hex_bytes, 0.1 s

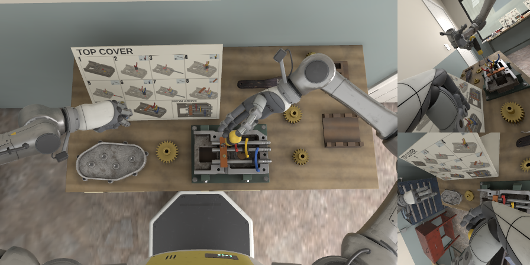R 73 727 139, -68 -11 -73, -33 93 17, 66, tips 12 10 134, 26 91 135, 7 92 135, -11 44 71. L -216 856 185, 33 94 8, -89 34 -31, 0, tips 22 -48 87, 19 -51 134, 6 -47 80, -11 -43 72. Base. Camera 1051, -1 98 18, 100 1 0

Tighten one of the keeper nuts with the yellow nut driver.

8077FB8067237AF9655E88008008008008008008008008008008008007FD805800800800800FFF800800800800800800800800800800800800800800800
